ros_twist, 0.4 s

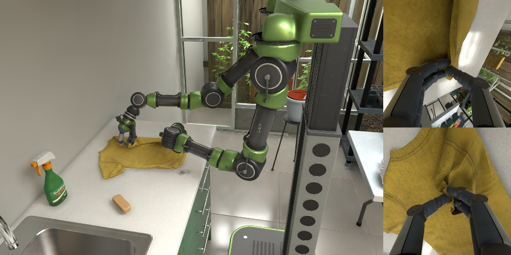R 746 -1 172, 17 0 -99, -46 -89 -8, 0, tips 0 -2 140, 12 6 144, -12 7 145. L 479 -64 171, 0 -58 -82, 10 -81 58, 0, tips 0 5 141, 12 -6 144, -12 -6 144. Base. Camera 104 1168 994, 22 -84 -50, -97 -23 -5

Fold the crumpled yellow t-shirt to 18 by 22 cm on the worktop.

right_twist: {linear: {x: 0.003, y: 0.014, z: -0.003}, angular: {x: 0.00, y: 0.00, z: 0.00}}
right_gripper: {position: 0.000}
right_thumb: {thumb_x: 0.000, thumb_y: 0.000, thumb_z: 0.000}
right_index: {index_x: 0.000, index_y: 0.000, index_z: 0.000}
right_middle: {middle_x: 0.000, middle_y: 0.000, middle_z: 0.000}
left_twist: {linear: {x: -0.003, y: 0.025, z: 0.000}, angular: {x: -0.09, y: -0.01, z: -0.03}}
left_gripper: {position: 0.000}
left_thumb: {thumb_x: 0.000, thumb_y: 0.000, thumb_z: 0.000}
left_index: {index_x: 0.000, index_y: 0.000, index_z: 0.000}
left_middle: {middle_x: 0.000, middle_y: 0.000, middle_z: 0.000}
cmd_vel: {linear: {x: 0.000, y: 0.000}, angular: {z: 0.000}}
